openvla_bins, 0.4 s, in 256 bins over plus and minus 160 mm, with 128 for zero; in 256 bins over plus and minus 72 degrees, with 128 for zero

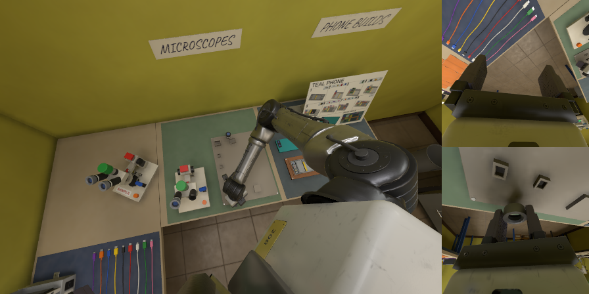R 83 265 800, 16 54 83, 76 -60 24, 36. L -367 404 383, 0 36 93, 64 -71 28, 94. Base. Head -50 69. Camera 1646, 0 -36 -93

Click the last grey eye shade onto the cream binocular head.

121 59 136 128 128 128 71 128 128 128 128 128 128 255 128 128 128 128 128
